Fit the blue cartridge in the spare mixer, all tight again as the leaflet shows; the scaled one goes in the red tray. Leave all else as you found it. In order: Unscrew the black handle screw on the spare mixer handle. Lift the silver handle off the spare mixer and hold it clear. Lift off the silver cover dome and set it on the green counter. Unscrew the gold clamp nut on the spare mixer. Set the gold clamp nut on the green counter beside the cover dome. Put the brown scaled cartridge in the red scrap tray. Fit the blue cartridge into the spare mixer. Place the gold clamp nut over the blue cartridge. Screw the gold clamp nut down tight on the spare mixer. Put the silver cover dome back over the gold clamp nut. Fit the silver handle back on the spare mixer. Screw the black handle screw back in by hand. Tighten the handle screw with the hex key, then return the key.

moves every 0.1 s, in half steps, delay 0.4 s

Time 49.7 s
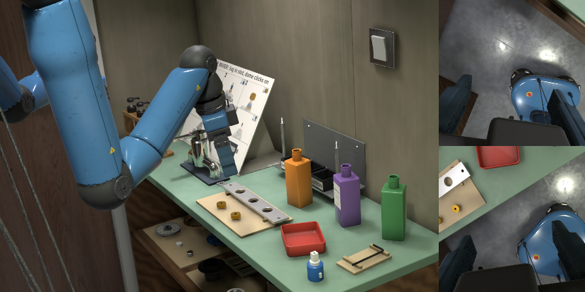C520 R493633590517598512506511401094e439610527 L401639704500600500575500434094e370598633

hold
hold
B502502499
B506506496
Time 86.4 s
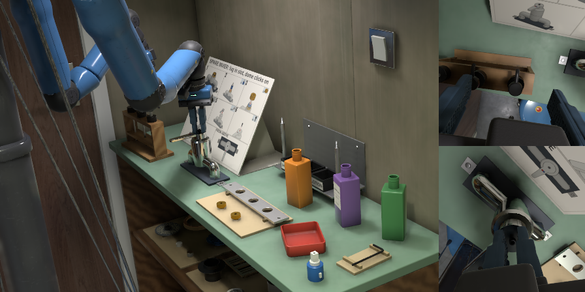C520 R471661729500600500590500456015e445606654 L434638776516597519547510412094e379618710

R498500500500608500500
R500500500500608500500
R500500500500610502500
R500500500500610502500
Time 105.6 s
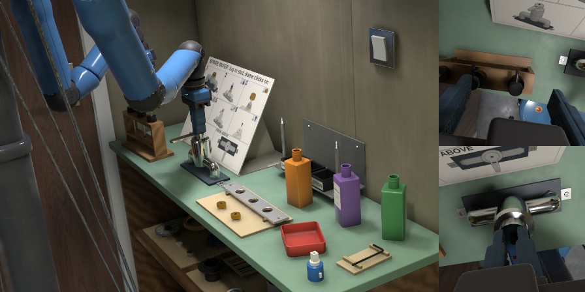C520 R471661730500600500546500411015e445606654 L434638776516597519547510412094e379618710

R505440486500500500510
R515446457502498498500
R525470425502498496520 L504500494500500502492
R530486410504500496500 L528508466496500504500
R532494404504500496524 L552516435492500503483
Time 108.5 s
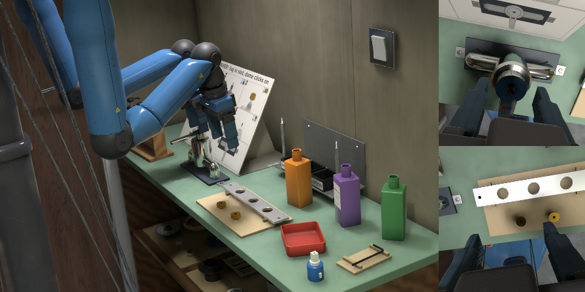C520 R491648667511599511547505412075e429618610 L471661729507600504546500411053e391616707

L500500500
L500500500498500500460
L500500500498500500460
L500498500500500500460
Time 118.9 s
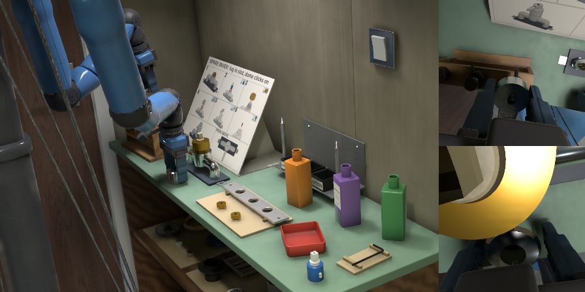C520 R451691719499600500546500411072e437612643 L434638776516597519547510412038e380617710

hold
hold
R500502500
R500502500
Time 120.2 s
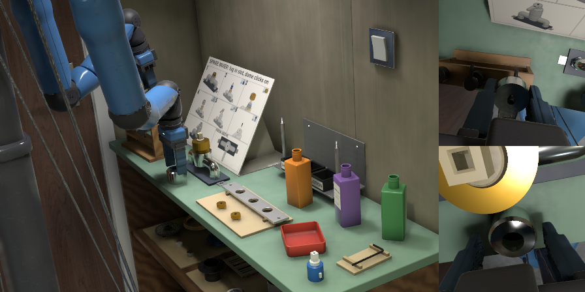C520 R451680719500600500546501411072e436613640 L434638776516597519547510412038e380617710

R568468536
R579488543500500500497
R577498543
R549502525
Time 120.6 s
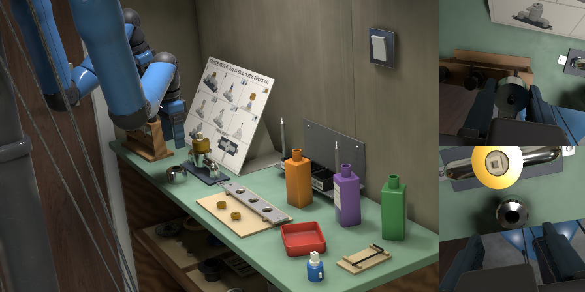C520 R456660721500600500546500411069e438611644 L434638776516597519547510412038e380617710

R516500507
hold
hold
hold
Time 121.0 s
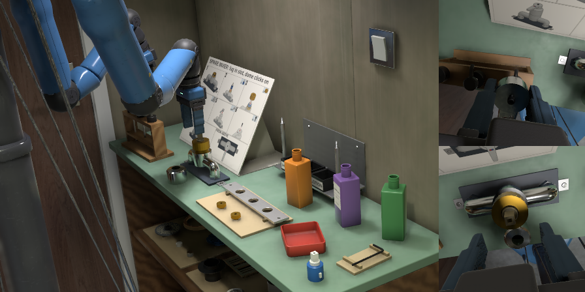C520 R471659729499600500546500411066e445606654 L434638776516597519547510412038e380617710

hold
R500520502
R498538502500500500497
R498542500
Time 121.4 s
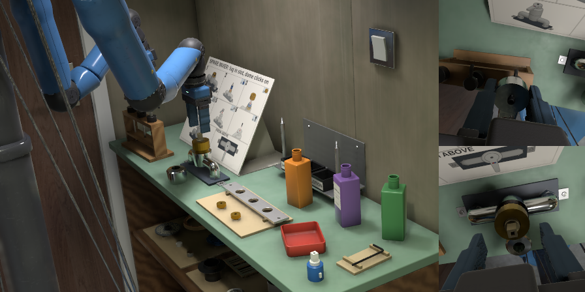C520 R471659729500600500546500411066e445606654 L434638776516597519547510412038e380617710

R498540500
R498538498
R500532498
R500518500
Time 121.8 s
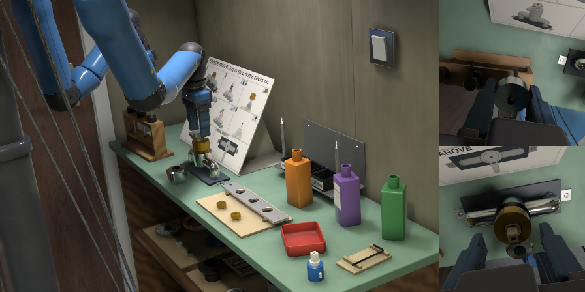C520 R471666730500600500546500411066e445606654 L434638776516597519547510412038e380617710

hold
hold
R500498498500500498460
R500500498500500498460
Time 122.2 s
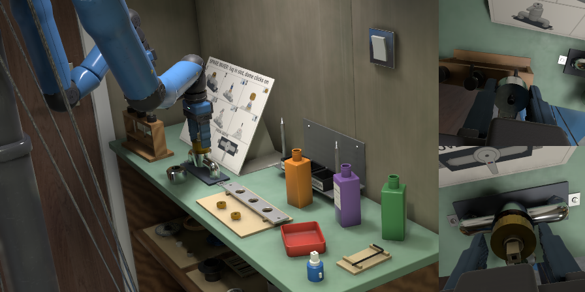C520 R471672729500600500546500411063e445606654 L434638776516597519547510412038e380617710

R500500500500500500460
R500500500500500500460
R500498502502500500490
R498498502502500500490
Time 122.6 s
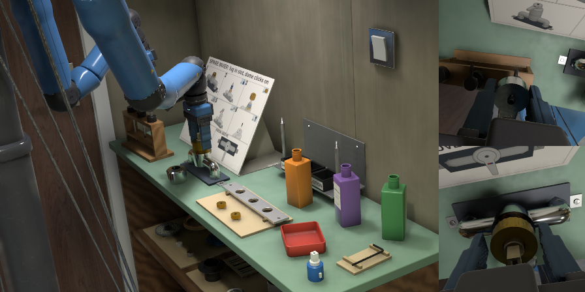C520 R471672729500600500546500411063e445606654 L434638776516597519547510412038e380617710

R498498502500500500490
hold
hold
hold
hold
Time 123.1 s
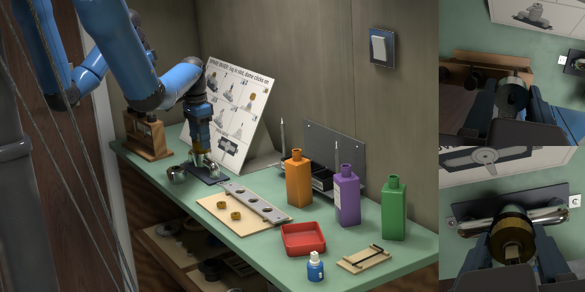C520 R471672729500600500546500411051e445606654 L434638776516597519547510412038e380617710

hold
R500498502500492500500
R500498502500454500500
R500498502500414500500
R498498502500396500500
R500498502500392500500
R500498502500390502500
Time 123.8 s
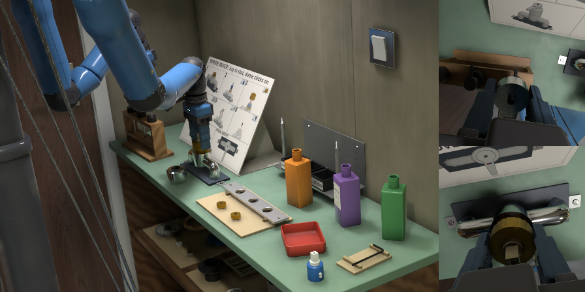C520 R471672729500600500552500415051e445606654 L434638776516597519547510412038e380617710

R500498502500392502500
R500498502500392500500
R500498502500392500500
R500498502500392500500
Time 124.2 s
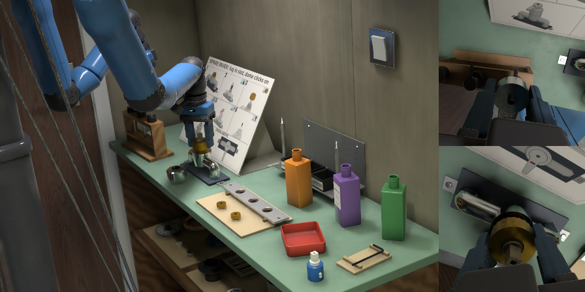C520 R471672729500600500599500486051e445606654 L434638776516597519547510412038e380617710

R500500502500392502500
R500500502500392502500
R502500502500392500500
R502500502500392500500
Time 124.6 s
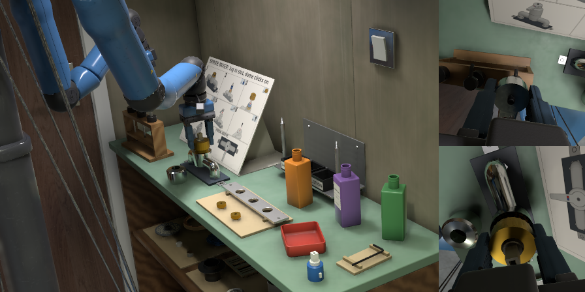C520 R471672729501600500578500562051e445606654 L434638776516597519547510412038e380617710

R502500502500392500500
R502500502500390500500
R502500502500390500500
R502500502500392500500
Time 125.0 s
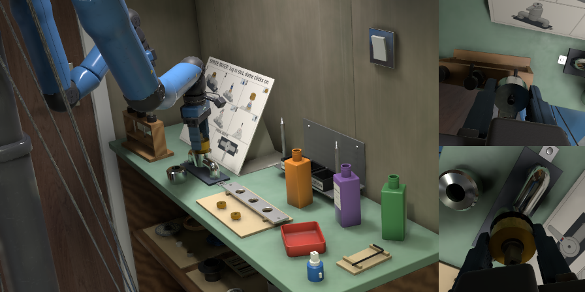C520 R471672729500600500518500598051e445606654 L434638776516597519547510412038e380617710

R502500504500400500500
R502500504500438500500
R502500504500478500500
hold
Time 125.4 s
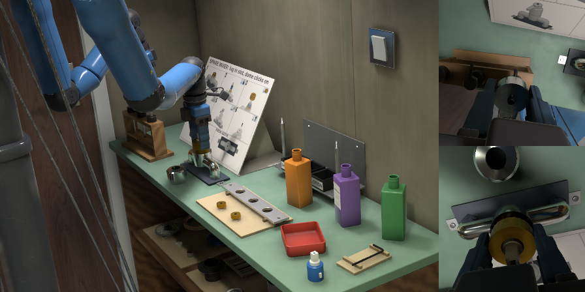C520 R471672729500600500440500580051e445606654 L434638776516597519547510412038e380617710

hold
R502500504500500500510
hold
hold
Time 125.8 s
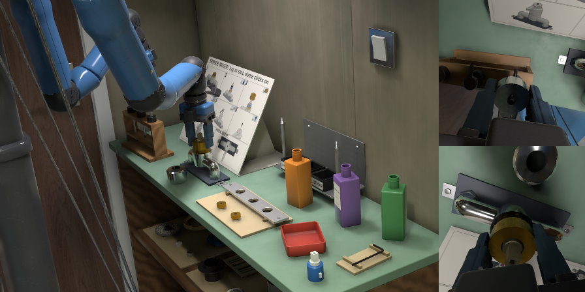C520 R471672729500600500415500552051e445606654 L434638776516597519547510412038e380617710

hold
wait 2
R498500498500508500500
R498498498500546500500
R500498498500588500500
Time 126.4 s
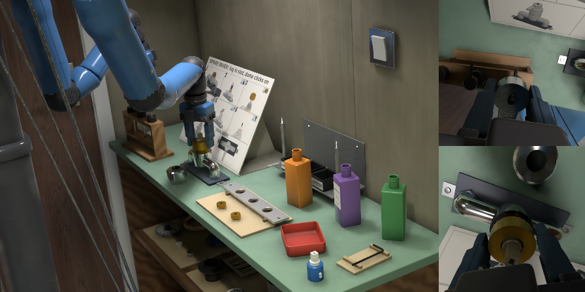C520 R471672730500600500415500552061e445606654 L434638776516597519547510412038e380617710

R500500500500606500500
R500500500500608500500
R500500500500610500500
R500500500500610500500
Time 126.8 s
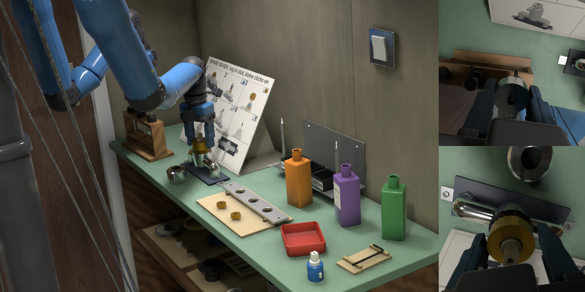C520 R471672729500600500437500578061e445606654 L434638776516597519547510412038e380617710

R500500498500610500500
R500500498500610500500
R500498500498608500500
R500498500498608500500
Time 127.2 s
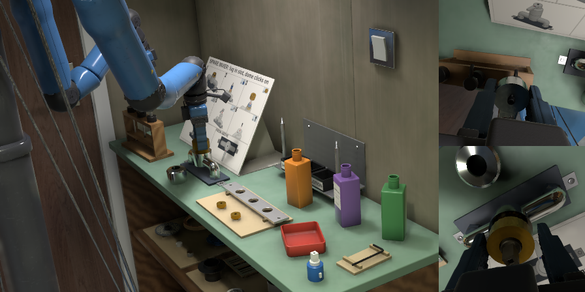C520 R471672730500600500505500600061e445606654 L434638776516597519547510412038e380617710

R500500500500610500500
R498500500500610500500
R498500500500610500500
R500498500500610500500
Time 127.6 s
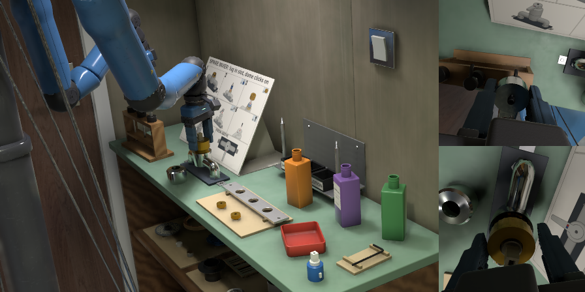C520 R471672729500600500583500555061e445606654 L434638776516597519547510412038e380617710

R500500498500608500500
R500500500500610500500
R500500500500610500500
R500498500500610500500
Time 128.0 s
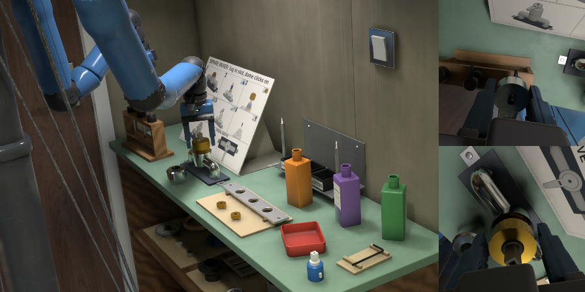C520 R471672729500600500597500475061e445606654 L434638776516597519547510412038e380617710

R500498500500608500500
R500500500500608500500
R500500500500610500500
R500498500500610500500
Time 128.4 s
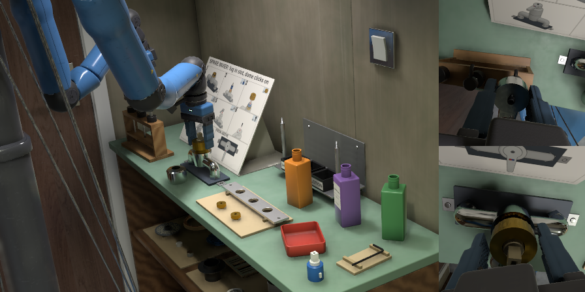C520 R471672729500600500547500412061e445606654 L434638776516597519547510412038e380617710

R500498500500610500500
R500500500500610500500
R500500498500610500500
R500500498500610500500
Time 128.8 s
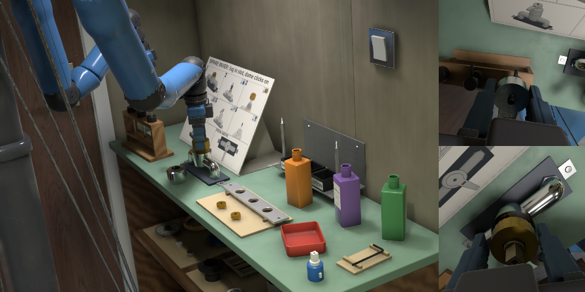C520 R471672730500600500466500406061e445606654 L434638776516597519547510412038e380617710

R498500500500608500500
R498498500500602498500
R500498500500564498500
hold
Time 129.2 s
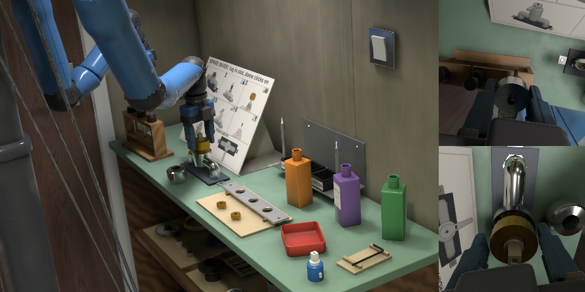C520 R471672729500600500412500453061e445606654 L434638776516597519547510412038e380617710

hold
R500500500500500500460
R500500500500500500460
R500500500500500500460
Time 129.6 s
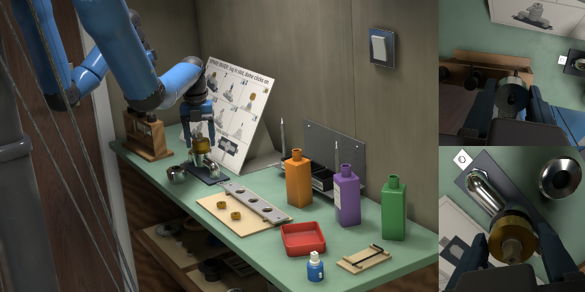C520 R471672729500600500400500510061e445606654 L434638776516597519547510412038e380617710

hold
R500498500500500500460
R500498500500500500490
R500498500500492500490
R500498500500454500490
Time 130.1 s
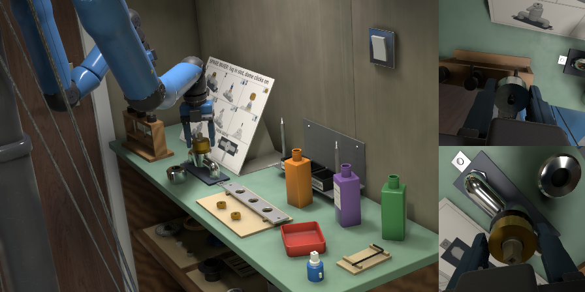C520 R471672729500600500401500510051e445606654 L434638776516597519547510412038e380617710

R500498500500412500500
R500498500500394500500
R500498500500390500500
R502498500500390500500
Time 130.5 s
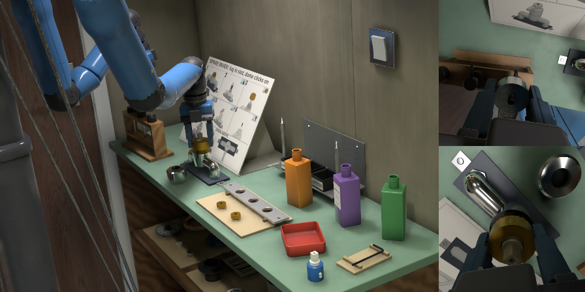C520 R471672730500600500400500495051e445606654 L434638776516597519547510412038e380617710

R502498500500390500500
R502498500500390500500
R502498500500392500500
R504500502500390500500
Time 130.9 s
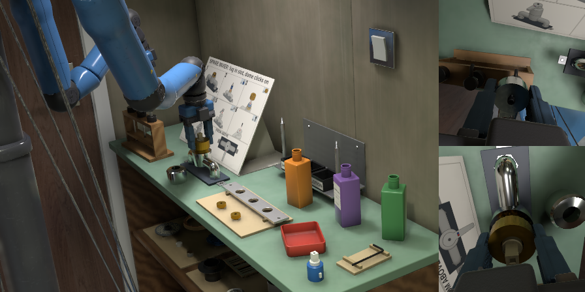C520 R470672729500600500428500431051e445606654 L434638776516597519547510412038e380617710

R504500502500390500500
R504500502500390500500
R504500504500390500500
R504500504500392500500
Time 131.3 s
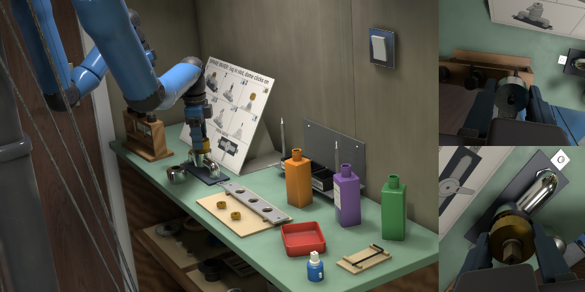C520 R470672729500600500502500400051e445606653 L434638776516597519547510412038e380617710

R502500504500390500500
R502500504500390500500
R502500504502390500500
R500500504502390500500
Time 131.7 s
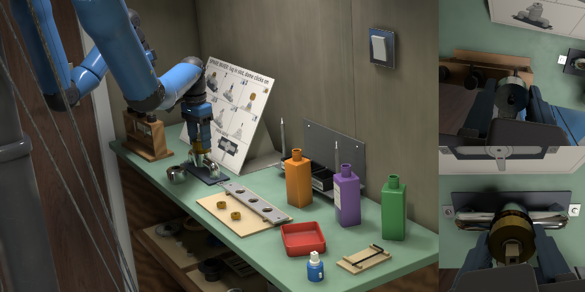C520 R471672729500600500576500435051e445606654 L434638776516597519547510412038e380617710

R500500504502390500500
R500500504502390500500
R500500504502390500500
R500500504502390500500
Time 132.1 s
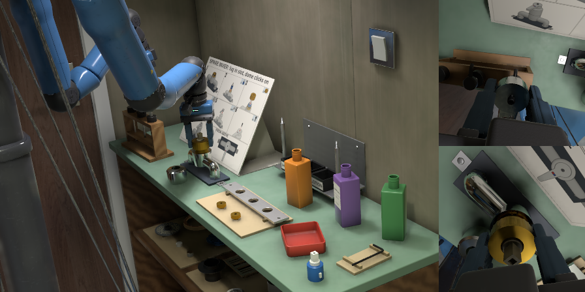C520 R471672729500600500597500522050e445606654 L434638776516597519547510412038e380617710

R498500504500392500500
R498500504500390500500
R498500504500390502500
R498500502500390502500
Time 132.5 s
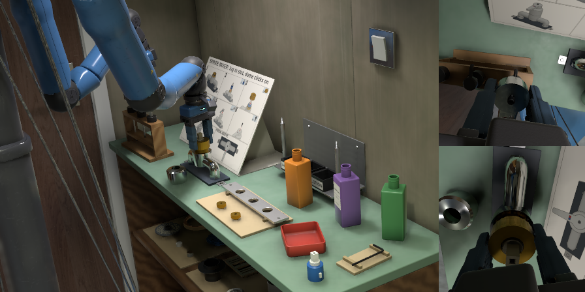C520 R471672729500600500558500582050e445606654 L434638776516597519547510412038e380617710

R498500502500390500500
R498500502500390500500
R498500502500398500500
R498502502500436500500
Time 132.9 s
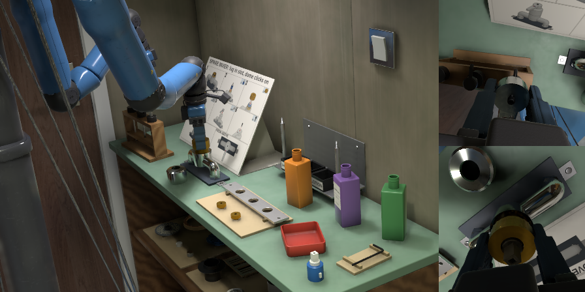C520 R471672729500600500469500595050e445606654 L434638776516597519547510412038e380617710

hold
hold
R500502502500500500500
hold
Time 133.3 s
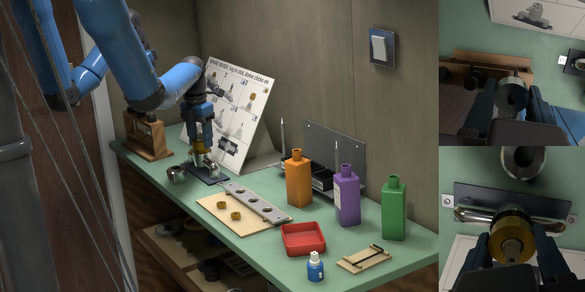C520 R471672729500600500416500554050e445606654 L434638776516597519547510412038e380617710

R500502502500500500510
hold
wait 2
R498500500500508500500
R498498498500546500500
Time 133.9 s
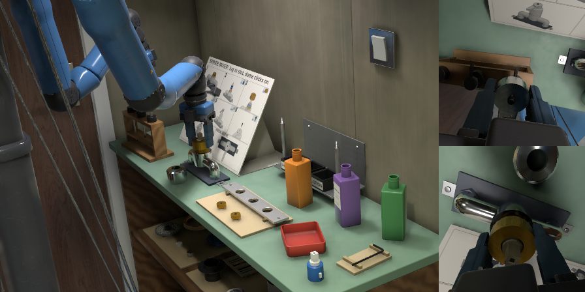C520 R471672729500600500415500552050e445606654 L434638776516597519547510412038e380617710

R498498498500588500500
R500500498500606500500
R500500500500610500500
R500500500500610500500
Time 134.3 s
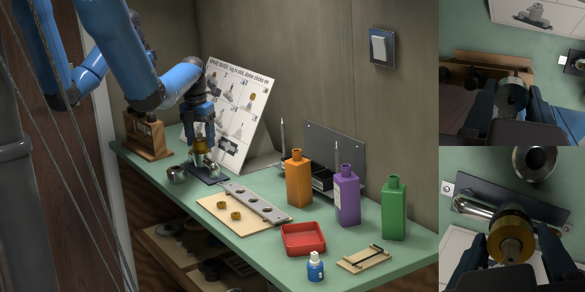C520 R471672730500600500423500564060e445606654 L434638776516597519547510412038e380617710

R500500500500610500500
R500500500500610500500
R500498500500610500500
R500498498500608500500
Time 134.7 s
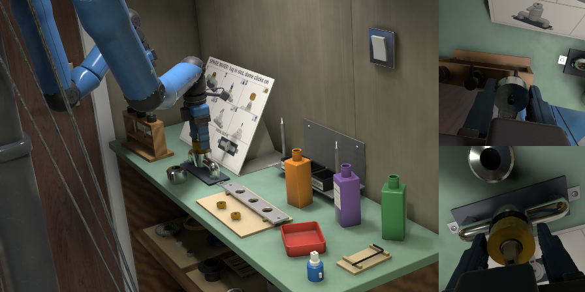C520 R471672729500600500484500599060e445606654 L434638776516597519547510412038e380617710

R500500498500608500500
R500500500500610500500
R500500500500610500500
R500498500500610500500
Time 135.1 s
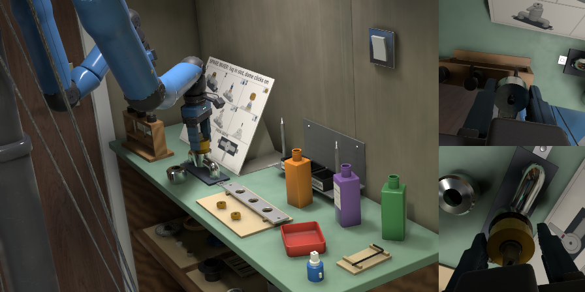C520 R471672730500600500563500578060e445606654 L434638776516597519547510412038e380617710

R500500500500610500500
R500500500500610500500
R498500500500608500500
R498498500500608500500
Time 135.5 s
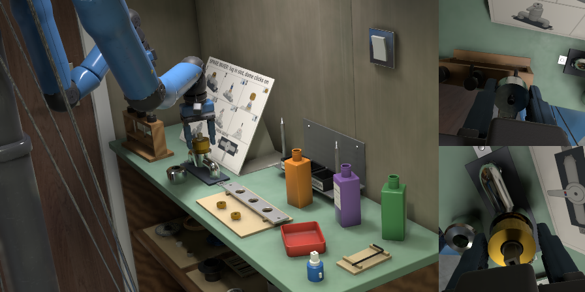C520 R471672729500600500600500496060e445606654 L434638776516597519547510412038e380617710

R500498500500610500500
R500500500502610500500
R500500498502610500500
R500500498500610500500
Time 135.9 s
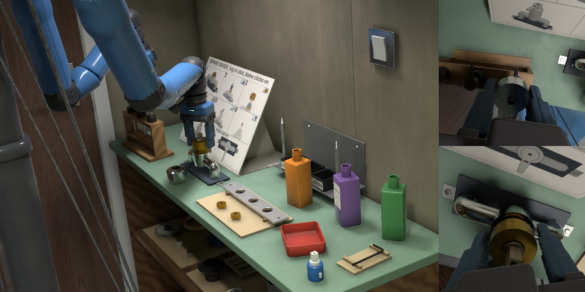C520 R471672729500600500564500424060e445606654 L434638776516597519547510412038e380617710

R500498500500610500500
R500498500500608500500
R500500500500608500500
R500500500500610500500
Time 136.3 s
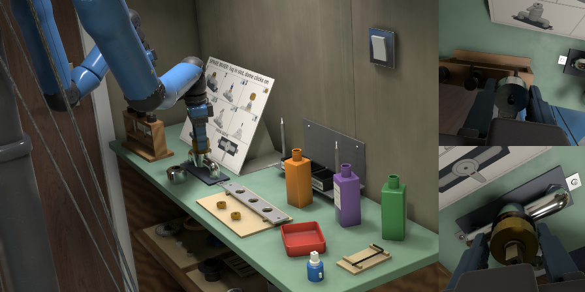C520 R471672729500600500486500401060e445606654 L434638776516597519547510412038e380617710

R500500500500610500500
R500500500500610500500
R500498500500602500500
R500498500500562500500
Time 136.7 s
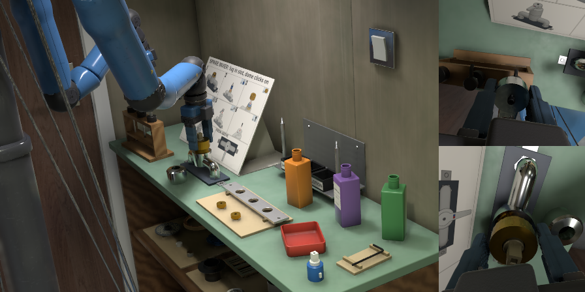C520 R471672729500600500424500435060e445606654 L434638776516597519547510412038e380617710

R500500500500522500500
hold
R498498498500500500460
R498498498500498500460
